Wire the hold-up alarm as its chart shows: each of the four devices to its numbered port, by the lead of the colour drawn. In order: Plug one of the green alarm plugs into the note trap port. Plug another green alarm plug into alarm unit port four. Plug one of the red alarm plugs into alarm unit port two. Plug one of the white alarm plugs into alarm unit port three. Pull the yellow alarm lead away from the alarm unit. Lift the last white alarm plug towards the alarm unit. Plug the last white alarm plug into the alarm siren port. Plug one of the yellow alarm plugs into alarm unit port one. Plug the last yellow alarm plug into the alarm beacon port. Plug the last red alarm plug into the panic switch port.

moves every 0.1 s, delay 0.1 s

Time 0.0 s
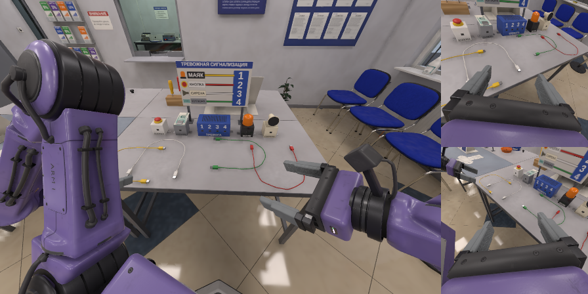C542 R529569298441548565564478574094e623549206 L417600331554543573580501440094e449520303 E525541

hold
R500498500 L500497500
R500491500e500491500 L500491500e500491500
R500482500e500482500 L500482500e500482500
R500473500e500475500 L500474500e501474500
R500468500e500472500 L500468500e503472498
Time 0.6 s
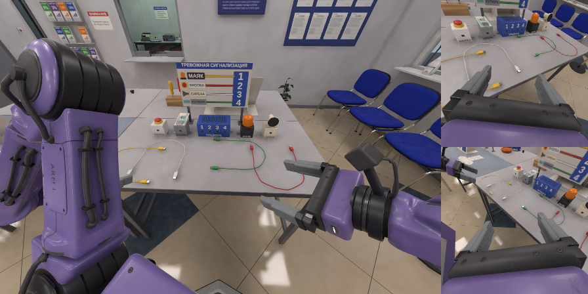C542 R529569298441548565564478574094e623549206 L417599331554543573580501440094e449520303 E525541

R500468500e500472500 L500468500e503472498
R500471500e500472500 L500470500e502472499
R500473500e500473500 L500473500e499473500
R500473500e500473500 L500474500e499473500
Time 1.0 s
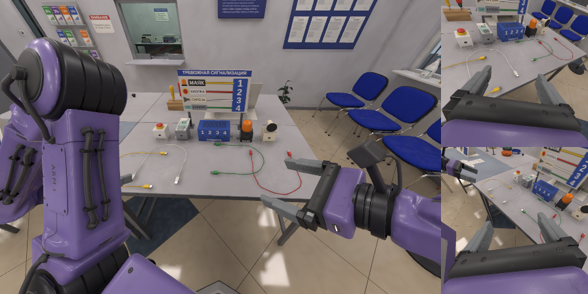C542 R529568298441548565564478574094e623549206 L417598331554543573580501440094e450520302 E525541

R500476500e500474500 L500477500e497474501
R500483500e501478500 L500483499e495479503
Le496488503
hold
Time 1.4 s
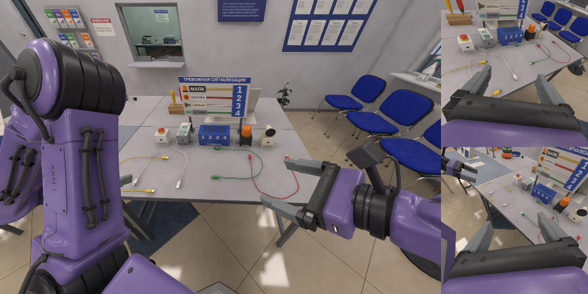C542 R529569298441548565564478574094e623549206 L417599331554543573580501440094e450520303 E525541

R500500500 L500500501
hold
hold
hold
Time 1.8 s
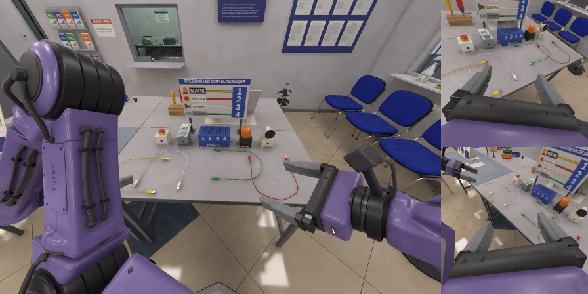C542 R529570298441548565564478574094e623549206 L417600331554543573580501440094e449521303 E525541

hold
B501500506
B502500516
L500500500 B503500530
L499500500 B505500542
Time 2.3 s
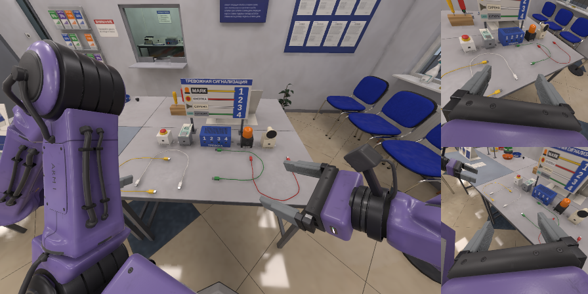C542 R529569298441547565564478574094e623550206 L417600331554543573580501440094e449521304 E525541

L498500499 B506500553
R499500501 B507500562
B508501570
R499500500 B509501575
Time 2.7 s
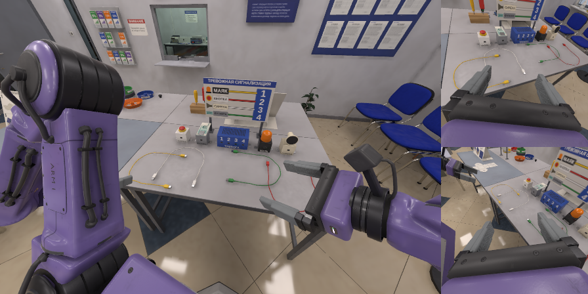C542 R529569298441548565564478574094e623549206 L417600331554543573580501440094e449520303 E525541

L499500500 B509501578
B509501578
B509501578
B509501574
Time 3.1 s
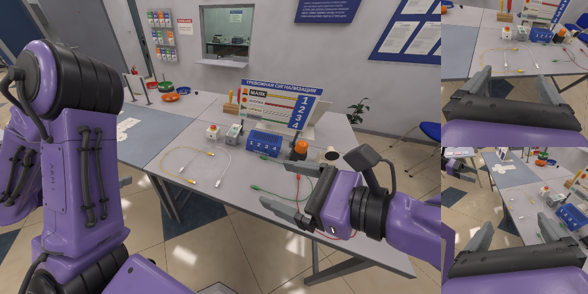C542 R529570298441548565564478574094e624549210 L417600331554543573580501440094e446520302 E525541

B508501569
B507500561
B506500552
B505500541
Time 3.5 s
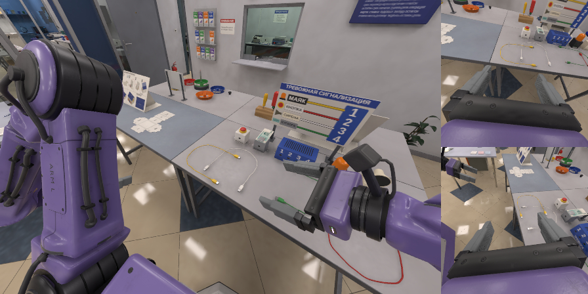C542 R529570298441548565564478574094e623549206 L417600331554543573580501440094e448520303 E525541

L501500500 B504500530
B502500517
R502500499 L502500501 B503500504
L502499500 B512500490
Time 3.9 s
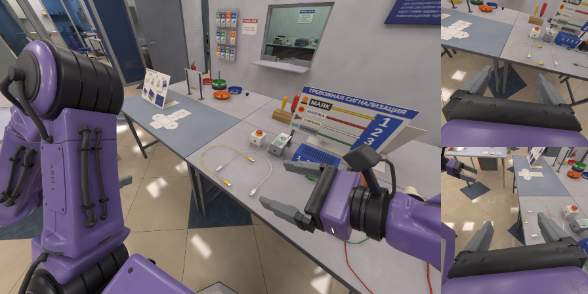C542 R529570298441548565564478574094e623549206 L417600331554543573580501440094e449520303 E525541

B526500478
B540499467
L504502507 B551498458
B559497453
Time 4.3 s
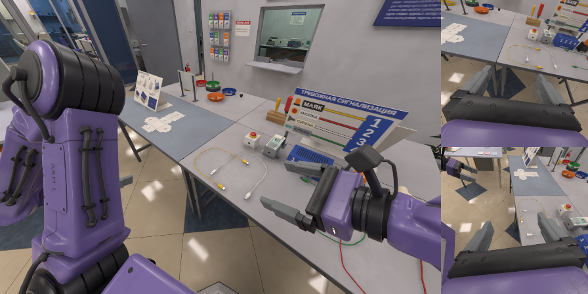C541 R529569299441547566564477574094e624550207 L417599331554542573580501440094e450521305 E525541

R502500501 B562497452
B561497453
L501499498 B556498457
L500499498 B547498464
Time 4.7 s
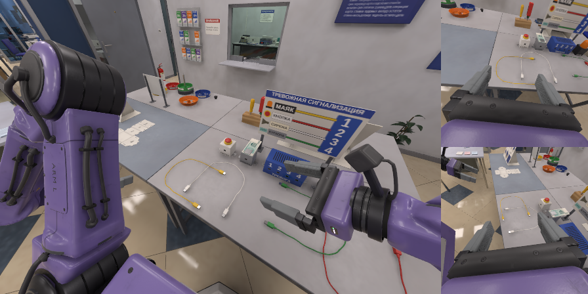C542 R529570298441548565564478574094e624550206 L417600331554543573580501440094e452521306 E525541

B536499473
B522499484
R497498496 L497499495
hold
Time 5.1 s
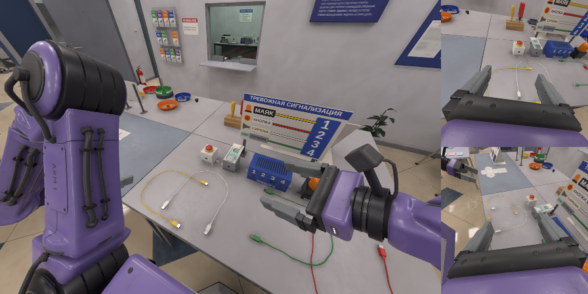C542 R529570298441548565564479574094e623550204 L417600331554543573580501440094e449520302 E525541

hold
hold
hold
E499500
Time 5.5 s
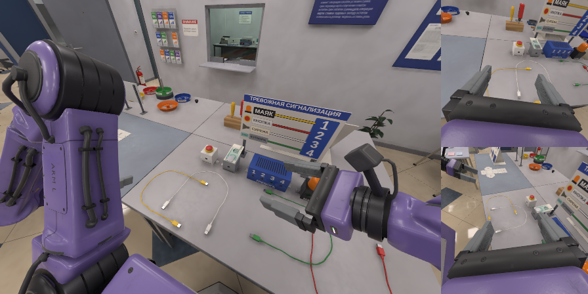C541 R529569298441548565564478574094e624550206 L417600331554542573580501440094e450521304 E525541

E486504
E459512
E429521
E411527
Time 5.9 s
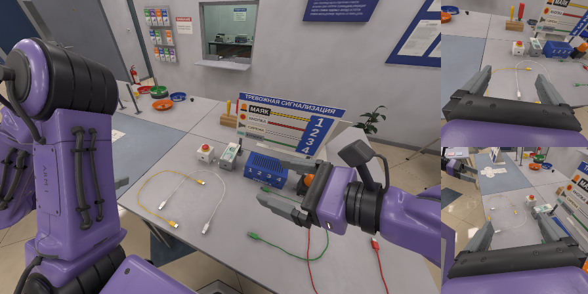C542 R525569300438548562560478577094e624549213 L412599327550543575583501444094e445520301 E522542

E415525
E441518
hold
hold
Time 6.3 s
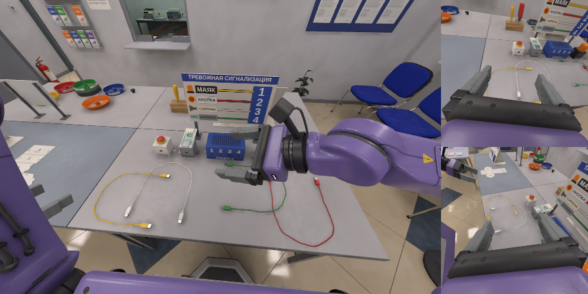C548 R500567306420548538531478593094e623547256 L384597293522543588597501476094e424518279 E502548

hold
hold
hold
hold
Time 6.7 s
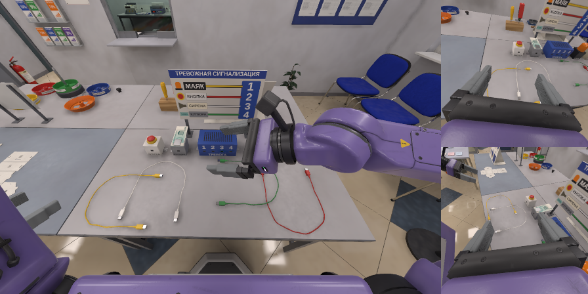C549 R497567306419548534527478594094e622547262 L382597288518543589598501480094e422518276 E500549

R501508502499499499460
R503518504498499497460
R506538506496497493464
R510556507493496490500
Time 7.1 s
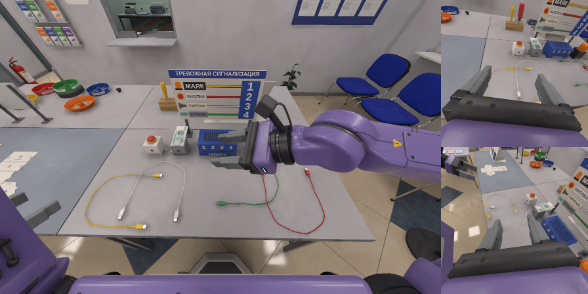C549 R498570307420550533525479594054e622548263 L382597288518543589598501480094e422518277 E500549

R514569505491494487500
R517573502490494485500
R518574499490494483500
R519573497490494482500
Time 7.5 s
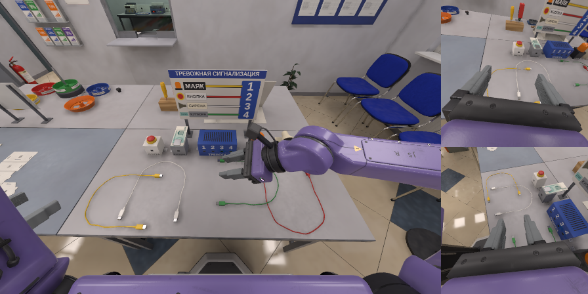C549 R502593308426564522516485598040e621552266 L382597288518543589598501480094e422518276 E500549

R518573498491494481500
R518573499492495481500
R516573501493495482500
R514572502493496483500
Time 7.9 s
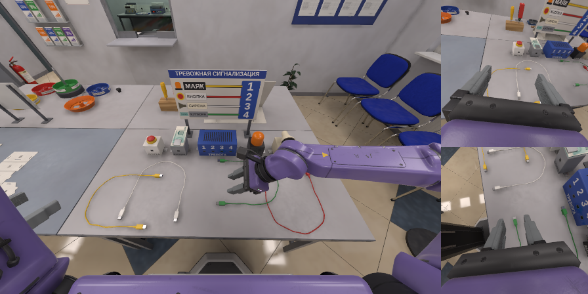C549 R508619308441580509507494600040e618553274 L382597288518543589598501480094e422518277 E500549

R508567502494497485500
R502559501496498488500
R497543501
R495528500
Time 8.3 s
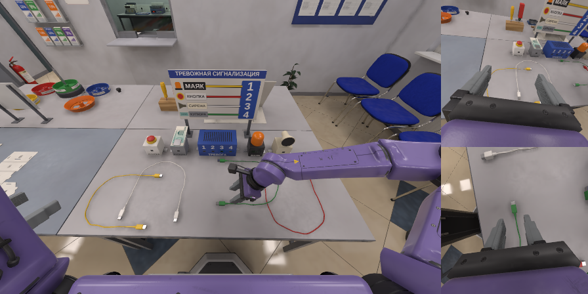C549 R511641308455589501503500600040e609555285 L382597288518543589598501480094e422518276 E500549

R496514500500500499500
hold
hold
hold
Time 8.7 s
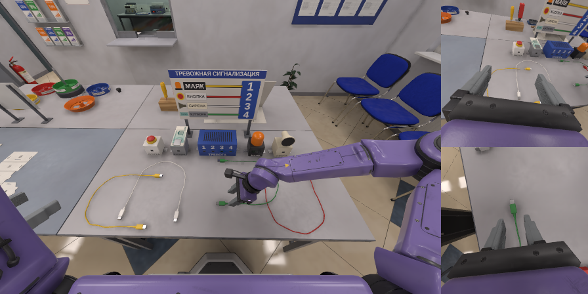C549 R509647308456590501502500600040e605556290 L382597288518543589598501480094e422518277 E500549

R494508499
R488516499500499500500
R484522499
R485522500
R488520499
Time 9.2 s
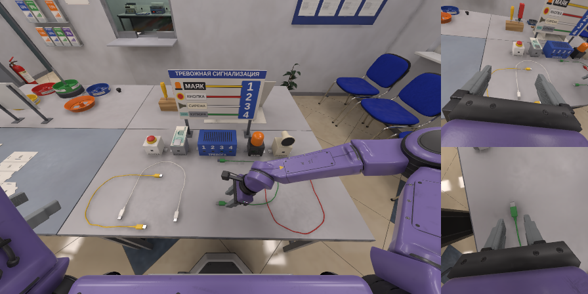C549 R506651308456590501502500600040e601558293 L382597288518543589598501480094e422518277 E500549

R491517499
R492515499
R493513500
R495509500e492502505
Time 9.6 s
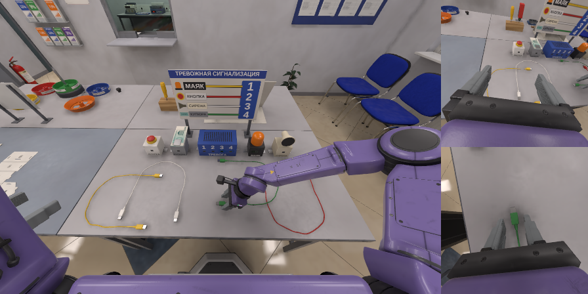C549 R502657308456590500501500600040e596561297 L382597288518543589598501480094e422518277 E500549

hold
hold
R500501500500500500460
hold
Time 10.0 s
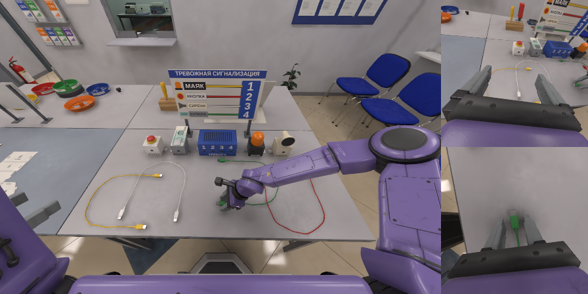C549 R501659308456590501501500600040e594562299 L382597288518543589598501480094e423518276 E500549

hold
hold
hold
hold
R500493500
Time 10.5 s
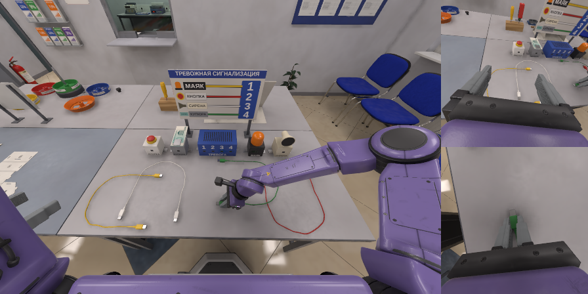C549 R501659308456590501501500600015e593562299 L382597288518543589598501480094e422518276 E500549

R500484501500501500500
R499472503500508500500
R498466505500516500500
R498467508500525500500
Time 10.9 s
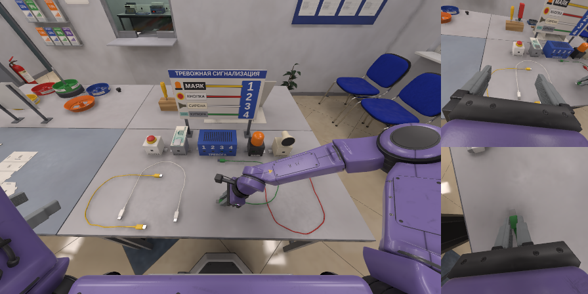C549 R501652309456590504509500600015e595557296 L382597288518543589598501480094e422518276 E500549

R498471509500530500500
R498476510500533500500
R498478511500535500500
R497478511501535500500
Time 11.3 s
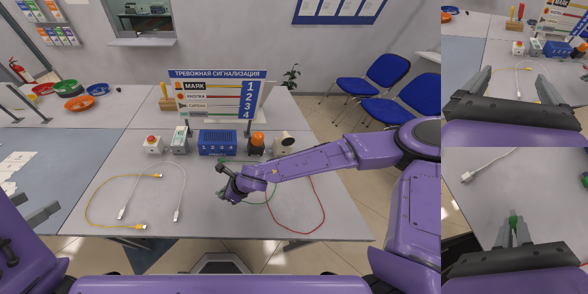C549 R501644312460590517540500592015e596553295 L382597288518543589598501480094e423518276 E500549

R497478511501535500500
R497478511501531500500
R497478512500527500500
R497480511500517500500
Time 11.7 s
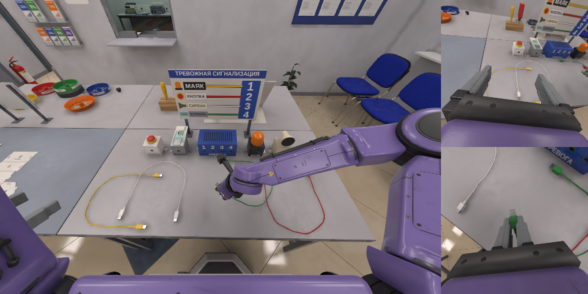C549 R500636316470590532572500569015e592549295 L382597288518543589598501480094e423518277 E500549

R497483509
hold
R499495502
hold
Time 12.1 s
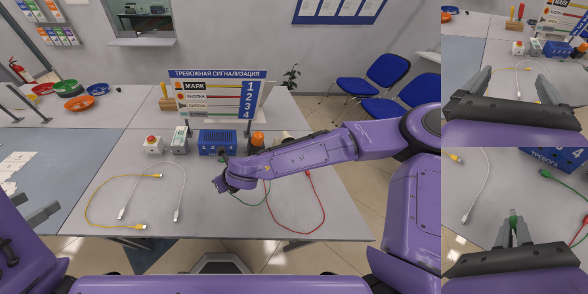C549 R499631318474590535580500560015e589546295 L382597288518543589598501480094e423518276 E500549

hold
hold
B500500502
B500500511
B500500528
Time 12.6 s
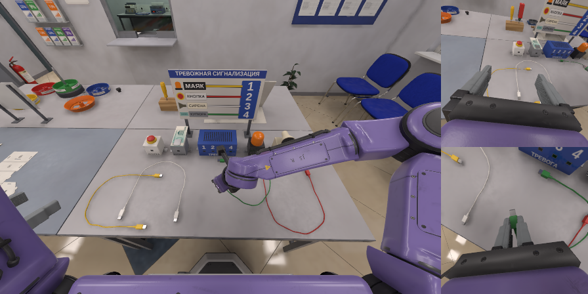C549 R499631318474590535580500561015e589546295 L382597288518543589598501480094e423518276 E500549

R499500500 L499500499 B500500545
L498500498 B500500557
B500500560
R499500499 B500500555
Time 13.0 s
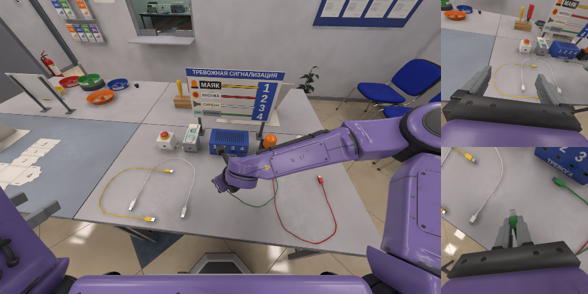C549 R499631318473590535580500561015e589546295 L382597288518543589598501480094e422518276 E500549

B501500541
B501500522
R502500501
L502500502
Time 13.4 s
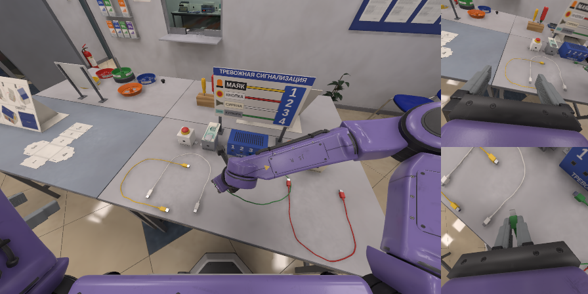C549 R499631319474590535580499561015e589546295 L382597288518542589598501480094e423518276 E500549

hold
hold
hold
R499500501
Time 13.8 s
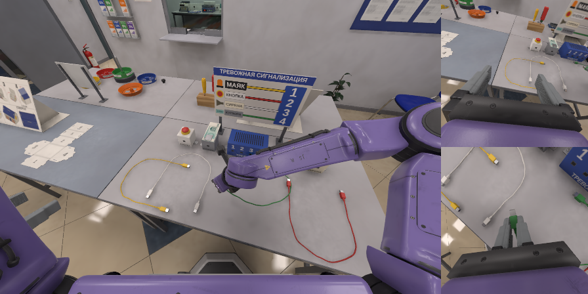C549 R499631319474590535580500561015e589546295 L382597288518543589598501480094e422518276 E500549

R496501506500503500500
R490503514500507500500
R480506529500515500500
R471508542500523500500
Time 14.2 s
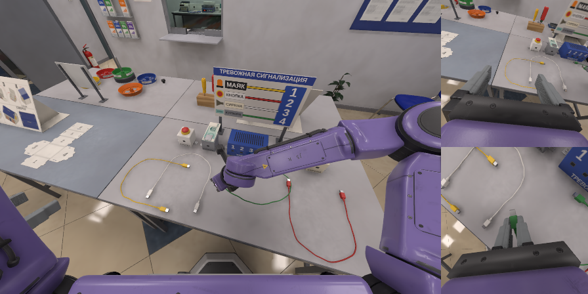C549 R497631320475590536581500558015e587547296 L382597288518543589598501480094e422518277 E500549

R465509550500529500500
R464510552501533500500
R466512552501534501500
R471515552501535501500
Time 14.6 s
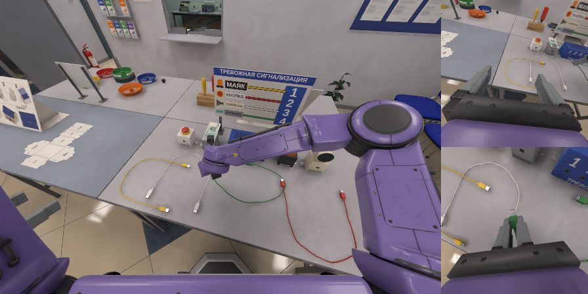C549 R487634336487590541595500531015e570550302 L382597288518543589598501480094e423518276 E500549

R477521553501534501500
R483527553501532500500
R492529547501526500500
R499528538501519500500
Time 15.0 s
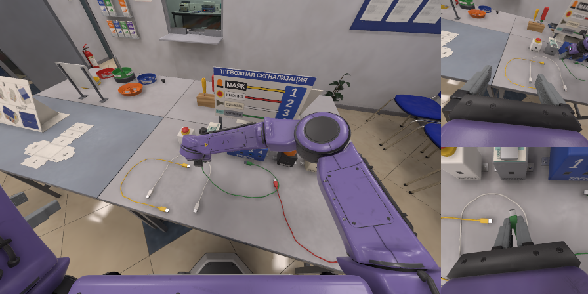C549 R478642356506590542599499487015e546563305 L382597288518543589598501480094e423518276 E500549

R503521526
R504515516
R503508509
R502504504501501500500
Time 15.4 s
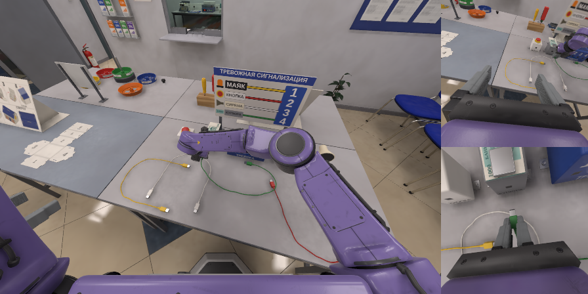C549 R478649364511590542597500474015e541569305 L382597288518543589598501480094e423518276 E500549

hold
hold
hold
hold
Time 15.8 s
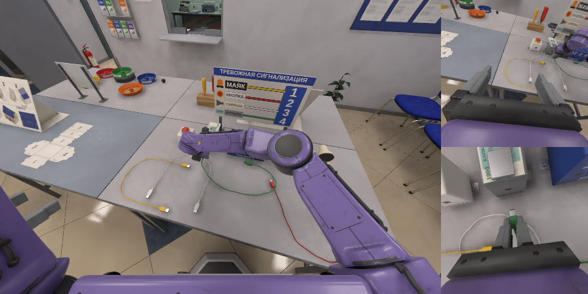C549 R479650366512590542596500474015e541570305 L382597288518543589598501480094e423518276 E500549

R502500507
R503500514
R505501520
R505501520
R504501517
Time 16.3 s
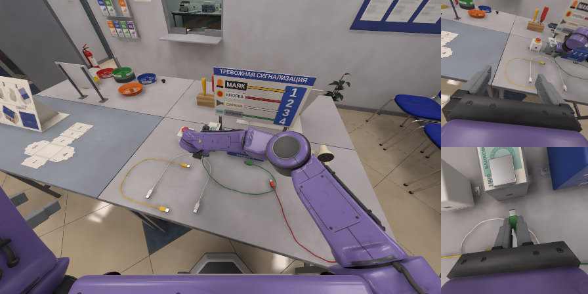C549 R479650369512590542596500474015e540572305 L382597288518543589598501480094e423518276 E500549

R503500512
hold
hold
hold
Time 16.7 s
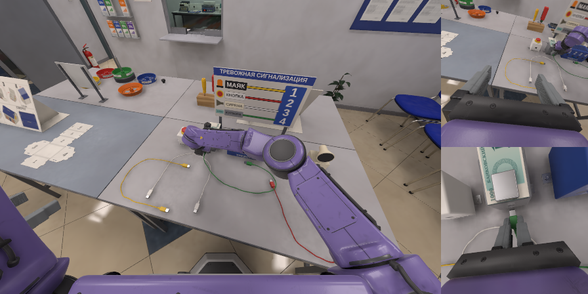C549 R481651374512590542596500474015e539574305 L382597288518543589598501480094e423518276 E500549

hold
R501500502
R502500505
R502500506
R502500507
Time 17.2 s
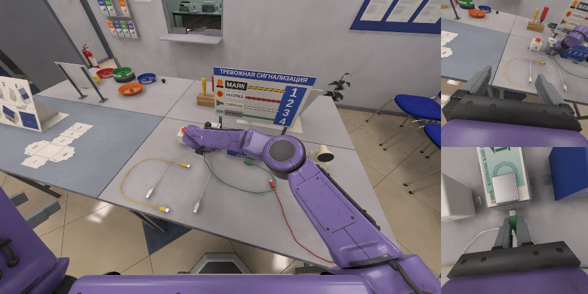C549 R481651375512590542596500474015e539574305 L382597288518543589598501480094e423518276 E500549

R502499507
R502500507
R502500507
R503500508501500500500
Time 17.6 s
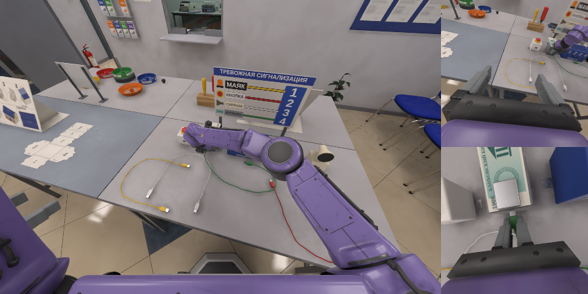C549 R481651377512590542596500474015e538575305 L382597288518543589598501480094e423518277 E500549

R503500510
R503500510
R504500512
R504500513
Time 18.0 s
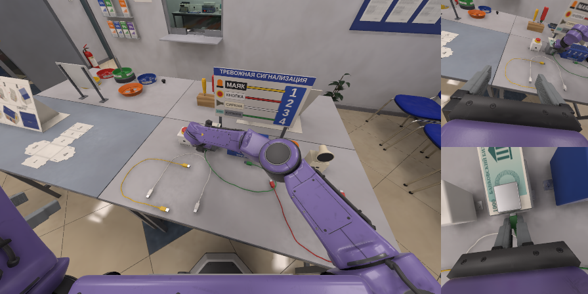C549 R482651379511590541596500474015e537577305 L382597288518542589598501480094e423518277 E500549

R505500515
hold
hold
hold
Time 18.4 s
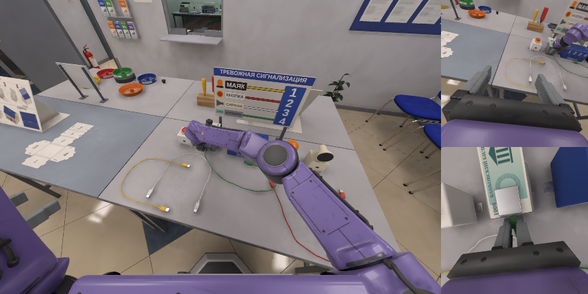C549 R482651380512591541596500474015e536578305 L382597288518542589598501480094e423518278 E500549

hold
R502500505
R501500499
R501500498
hold
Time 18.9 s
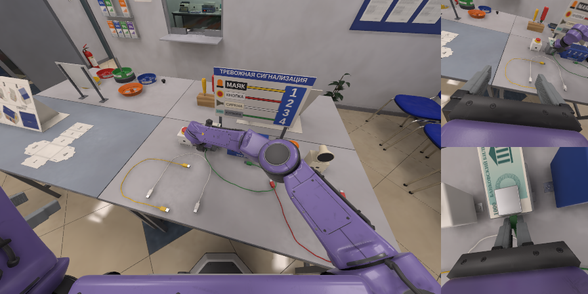C549 R482651379512590542596500474015e537577304 L382597288518543589598501480094e423518276 E500549

hold
hold
hold
hold
R500500498500500500517
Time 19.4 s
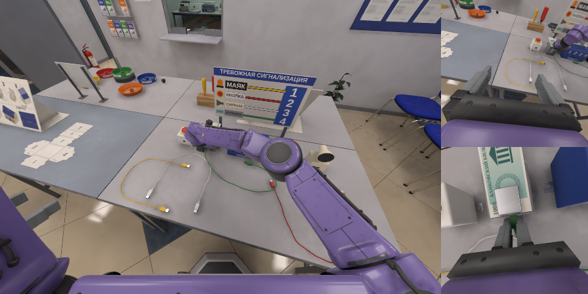C549 R482651379511590543597500474015e538576304 L382597288518543589598501480094e423518276 E500549

hold
hold
hold
R500496499
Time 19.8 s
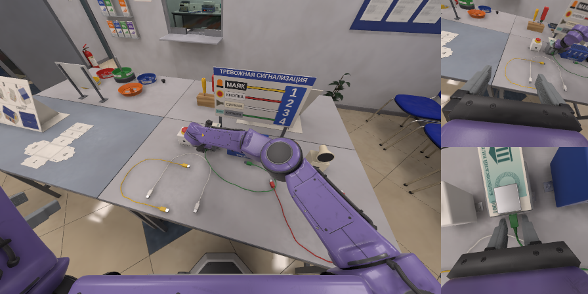C549 R482651379511590543597500474032e538576305 L382597288518543589598501480094e423518277 E500549

R499490496
R502479489500497500500
R508466479500492499500
R521462474500484497508
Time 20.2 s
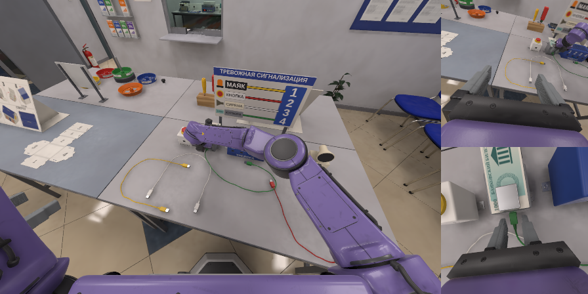C549 R483645375510589544597500477032e543570305 L382597288518543589598501480094e423518276 E500549

R535468472500477496500
R547479475501471495500
R552490478501469495500
R553497480501468495500e570480488
